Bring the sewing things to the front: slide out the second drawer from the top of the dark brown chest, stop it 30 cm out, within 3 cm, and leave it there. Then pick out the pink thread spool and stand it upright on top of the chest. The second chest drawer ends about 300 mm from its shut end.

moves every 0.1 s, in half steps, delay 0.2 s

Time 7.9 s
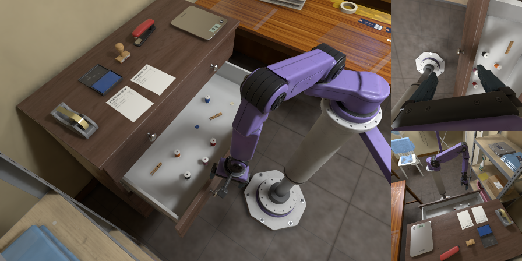C558 R521713334496600504405495530094e526589338

R469512586469496489500e485526642
R466524582467494493500e480540630
R469538574469490498500e477556616
R473550567469486501500e478568603
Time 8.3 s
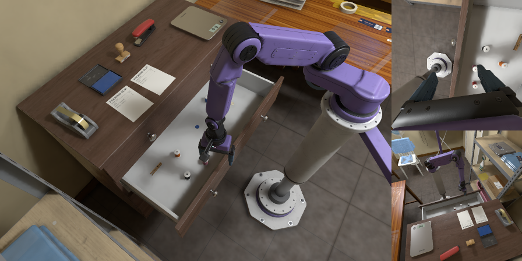C558 R513715353508598481404513527094e521594370

R476558553471482506500e483576585
R480560542473478510500e489580570
R486562531477476512500e494580554
R490562525480476514500
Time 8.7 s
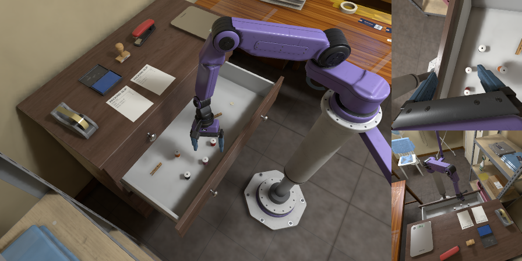C558 R507726366511591460402516511094e517611390

R491558520482476515500
R490550517484476516500
R493540512488482514500
R497526510492490509500
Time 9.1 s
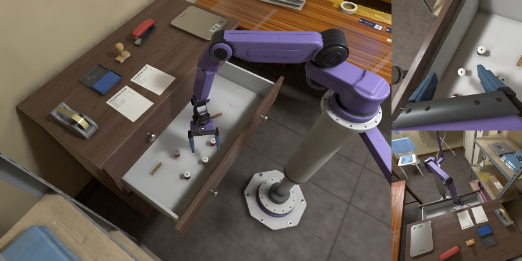C558 R505739371511585448401507491094e518628398

R497512505
R499504502501498503500
hold
hold
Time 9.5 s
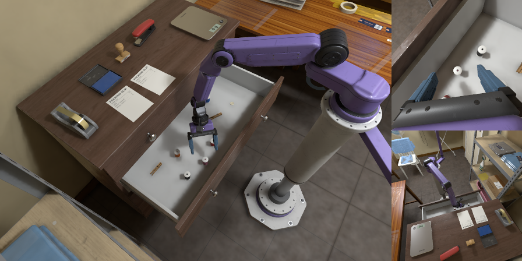C558 R504744373510583444401500483094e520633400

R501514494501500498462
R503530488
R502546480
R503558479
